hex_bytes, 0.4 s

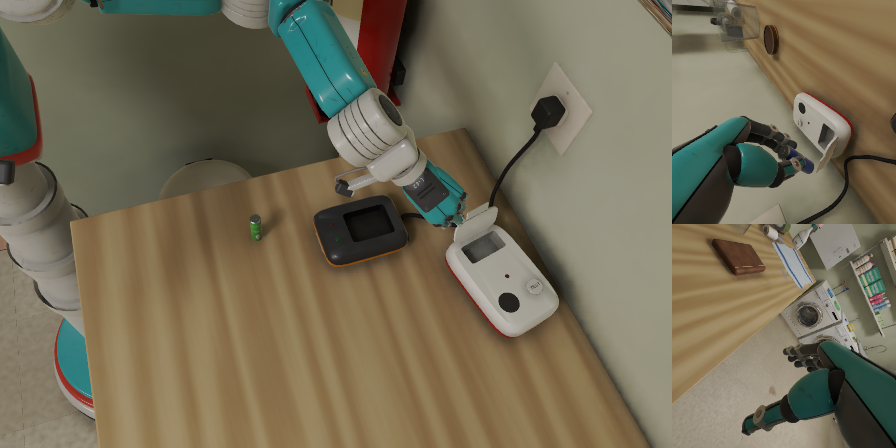R -274 465 173, 0 100 0, 33 0 -94, 63, tips 10 -8 81, 14 69 82, 3 70 83, -8 70 80, -19 69 68. L 165 541 341, 49 77 40, -54 -9 83, 8, tips 11 -22 82, 14 -40 83, 1 -40 83, -7 -27 44, -14 -26 40. Camera 678, 6 86 50, 100 -7 0

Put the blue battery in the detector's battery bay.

8018069CF800800800000800800800800800800800800800800800800800800800800800800800800800FFF800800800800800800800800800800800800800800800
